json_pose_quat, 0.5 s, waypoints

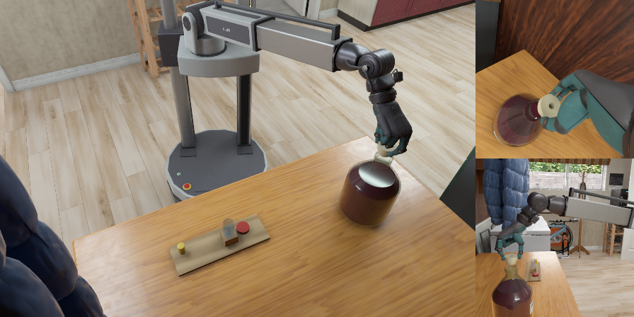R 764 505 1060, -1 0 -100, 90 43 -1, 40, tips 16 13 123, 24 69 123, 6 68 123, -8 28 64, -17 31 56. Camera 1407 59 1694, -70 3 -71, 5 100 -1
{"arm": {"position": [0.764, 0.505, 1.060], "rotation": [0.002, -0.535, -0.845, 0.003], "gripper": 0.040, "thumb": [0.016, 0.013, 0.123], "index": [0.024, 0.069, 0.123], "middle": [0.006, 0.068, 0.123], "ring": [-0.008, 0.028, 0.064], "little": [-0.017, 0.031, 0.056]}}

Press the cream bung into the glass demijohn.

{"arm": {"position": [0.763, 0.509, 1.060], "rotation": [0.002, -0.535, -0.845, 0.002], "gripper": 0.026, "thumb": [0.016, 0.022, 0.121], "index": [0.022, 0.061, 0.121], "middle": [0.006, 0.062, 0.121], "ring": [-0.008, 0.029, 0.063], "little": [-0.017, 0.031, 0.058]}}
